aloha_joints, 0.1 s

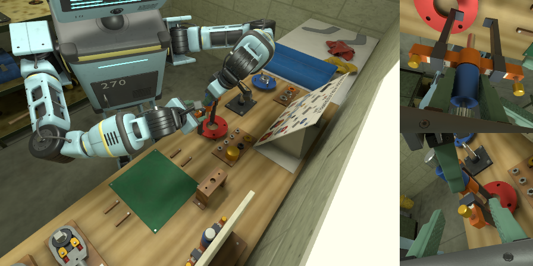R joints 98 5 -68 85 -62 64 -24, 392 184 206, -47 76 -44, 86 30 -41, 60. L joints 138 59 -99 114 -49 98 82, 364 248 214, -40 -19 -89, 42 -91 1, 30. Torso joints 418. Base. Camera 871 -70 701, -57 33 -75, 43 90 7
[2.401, 1.021, -1.734, 1.984, -0.860, 1.711, 1.440, 0.27, 1.717, 0.081, -1.189, 1.488, -1.084, 1.119, -0.425, 0.54, 0.418, 0.000, 0.000, 0.000]

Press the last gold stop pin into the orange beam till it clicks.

[2.405, 1.019, -1.731, 1.980, -0.853, 1.717, 1.441, 0.00, 1.637, 0.090, -1.175, 1.459, -0.972, 1.087, -0.248, 0.54, 0.419, 0.000, 0.000, 0.000]
